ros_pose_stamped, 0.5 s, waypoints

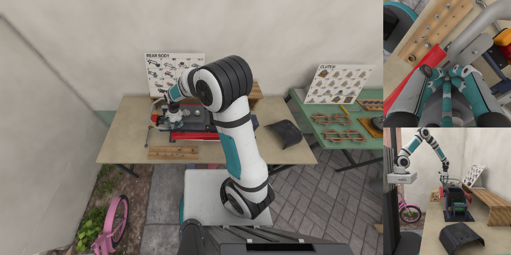R 490 299 196, -3 6 -100, 99 -15 -4, 19, tips 0 -18 146, 18 -5 146, 10 15 146, -11 14 146, -17 -5 147. Base. Head 0 57. Camera 12 189 906, 54 0 -84, 0 -100 0
pose: {position: {x: 0.4904, y: 0.2991, z: 0.1964}, orientation: {x: -0.759, y: -0.651, z: -0.006, w: 0.031}}
gripper: {position: 0.0194}
thumb: {thumb_x: 0.0000, thumb_y: -0.0176, thumb_z: 0.1461}
index: {index_x: 0.0176, index_y: -0.0051, index_z: 0.1464}
middle: {middle_x: 0.0103, middle_y: 0.0145, middle_z: 0.1462}
ring: {ring_x: -0.0109, ring_y: 0.0140, ring_z: 0.1464}
little: {little_x: -0.0169, little_y: -0.0053, little_z: 0.1468}
base: {forward: 0.0000, left: 0.0000, turn_left: 0.000}
head: {pan: 0.001, tilt: 0.996}

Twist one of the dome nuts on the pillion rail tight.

pose: {position: {x: 0.4908, y: 0.2990, z: 0.1966}, orientation: {x: -0.323, y: -0.946, z: -0.020, w: 0.024}}
gripper: {position: 0.0196}
thumb: {thumb_x: 0.0000, thumb_y: -0.0169, thumb_z: 0.1461}
index: {index_x: 0.0171, index_y: -0.0050, index_z: 0.1461}
middle: {middle_x: 0.0103, middle_y: 0.0147, middle_z: 0.1462}
ring: {ring_x: -0.0109, ring_y: 0.0142, ring_z: 0.1464}
little: {little_x: -0.0168, little_y: -0.0051, little_z: 0.1468}
base: {forward: 0.0001, left: 0.0000, turn_left: 0.000}
